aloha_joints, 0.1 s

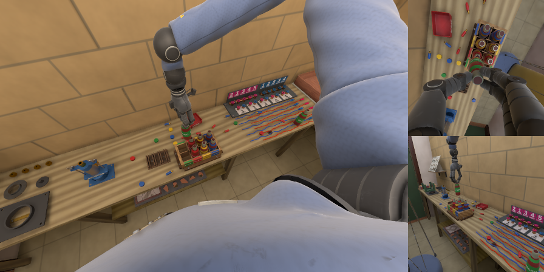R joints 107 24 -114 122 -69 5 -17, 597 -44 1152, -2 -1 -100, -92 -38 2, 13, tips 0 -18 176, 15 16 178, -15 19 177. Torso joints 923. Base. Head -15 57. Camera 126 -23 1725, 52 -14 -84, -26 -97 0
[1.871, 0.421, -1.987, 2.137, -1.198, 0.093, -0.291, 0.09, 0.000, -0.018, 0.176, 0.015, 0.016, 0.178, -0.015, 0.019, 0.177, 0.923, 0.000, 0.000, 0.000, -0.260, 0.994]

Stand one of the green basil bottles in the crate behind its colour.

[1.847, 0.361, -1.976, 2.118, -1.187, 0.081, -0.247, 0.00, 0.000, -0.001, 0.168, 0.015, 0.002, 0.172, -0.015, 0.004, 0.172, 0.922, 0.000, 0.000, 0.000, -0.259, 0.994]
